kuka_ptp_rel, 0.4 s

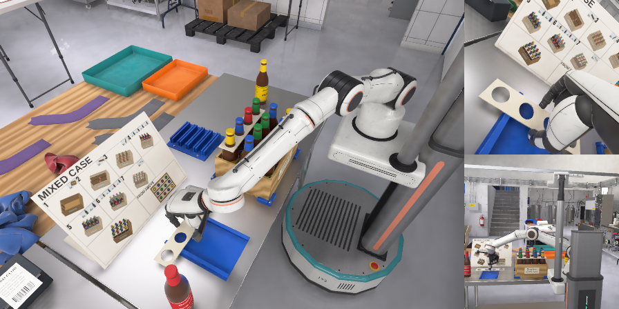R joints -66 65 50 -62 65 71, 499 686 28, 3 0 -100, 100 0 3, 32, tips 21 29 177, 22 102 178, 9 62 96, -14 57 85, -30 57 77. Torso joints 522. Base. Camera 137 1034 859, 34 -61 -71, -88 -48 0

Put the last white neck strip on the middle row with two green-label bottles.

PTP_REL {A1 0.04, A2 -1.45, A3 0.29, A4 0.22, A5 0.98, A6 -1.30}
GRIP(16.8)
SET_middle({middle_x 0.0, middle_y 0.1, middle_z -3.1})
SET_ring({ring_x 0.1, ring_y 0.6, ring_z -3.0})
SET_little({little_x -0.6, little_y 1.0, little_z -2.4})
